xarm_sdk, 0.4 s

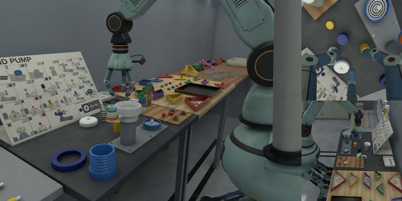R 446 77 143, -1 -1 -100, -44 90 0, 48, tips 0 -32 147, 28 16 147, -27 16 147. Base. Camera -79 701 376, 50 -81 -31, -84 -54 4
arm.set_servo_cartesian([446.2, 77.0, 142.7, -179.7, -0.6, -154.0])
arm.set_gripper_position(287)
arm.move_thumb(0.0, -32.2, 146.6)
arm.move_index(27.6, 16.0, 146.9)
arm.move_middle(-27.4, 16.1, 147.1)
base.move(0.0, 0.0, 0.0)

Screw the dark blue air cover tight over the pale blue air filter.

arm.set_servo_cartesian([464.4, 49.1, 76.8, -179.8, -0.2, -137.9])
arm.set_gripper_position(288)
arm.move_index(27.9, 16.3, 147.0)
arm.move_middle(-27.5, 16.2, 147.1)
